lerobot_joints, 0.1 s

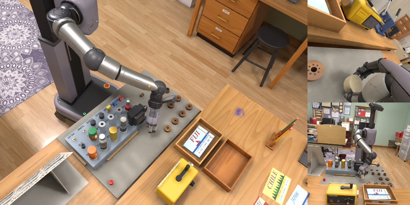R joints 94 29 56 59 -107 -76 112, 623 -279 51, 0 0 -100, 26 -97 0, 29, tips 13 19 104, 20 60 105, 5 61 105, -8 34 51. Torso joints 685. Base. Camera 777 -835 1089, -17 54 -82, 89 44 11
{"j1.pos": 94.1, "j2.pos": 28.9, "j3.pos": 56.2, "j4.pos": 58.5, "j5.pos": -106.6, "j6.pos": -75.5, "j7.pos": 112.0, "grip.pos": 37, "thumb_x.pos": 12.8, "thumb_y.pos": 18.5, "thumb_z.pos": 104.1, "index_x.pos": 19.7, "index_y.pos": 60.5, "index_z.pos": 104.9, "middle_x.pos": 5.1, "middle_y.pos": 60.7, "middle_z.pos": 104.8, "ring_x.pos": -8.4, "ring_y.pos": 34.1, "ring_z.pos": 51.4, "t1.pos": 684.6, "forward.pos": 0.0, "left.pos": 0.0, "turn_left.pos": 0.0}

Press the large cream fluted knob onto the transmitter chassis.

{"j1.pos": 95.7, "j2.pos": 29.2, "j3.pos": 56.1, "j4.pos": 59.5, "j5.pos": -106.0, "j6.pos": -76.6, "j7.pos": 111.5, "grip.pos": 18, "thumb_x.pos": 12.8, "thumb_y.pos": 24.8, "thumb_z.pos": 103.0, "index_x.pos": 19.1, "index_y.pos": 56.7, "index_z.pos": 104.9, "middle_x.pos": 5.1, "middle_y.pos": 58.1, "middle_z.pos": 104.1, "ring_x.pos": -8.4, "ring_y.pos": 34.1, "ring_z.pos": 49.4, "t1.pos": 684.6, "forward.pos": -0.1, "left.pos": -0.2, "turn_left.pos": 0.0}
